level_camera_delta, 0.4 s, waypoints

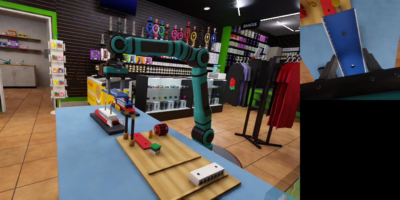R -166 130 756, 0 100 0, -82 0 -57, 59. Camera 344, 2 21 98, 100 -7 0

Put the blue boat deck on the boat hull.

R437544596500498500489
